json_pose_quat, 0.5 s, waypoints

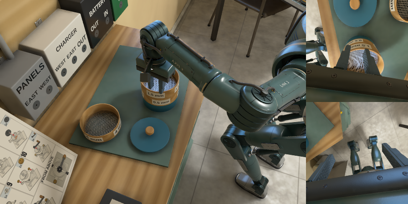R 416 14 340, 0 0 -100, 0 -100 0, 110. L 393 500 163, 0 -1 -100, 99 15 -1, 30. Base. Camera 45 897 776, 41 -45 -80, -76 -65 -2
{"right": {"position": [0.416, 0.014, 0.340], "rotation": [0.000, 1.000, 0.000, 0.000], "gripper": 0.110}, "left": {"position": [0.393, 0.500, 0.163], "rotation": [0.001, 0.652, 0.758, -0.005], "gripper": 0.030}, "base": [0.000, 0.000, 0.000]}

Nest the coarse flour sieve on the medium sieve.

{"left": {"position": [0.456, 0.636, 0.090], "rotation": [0.003, 0.450, 0.893, 0.000]}}
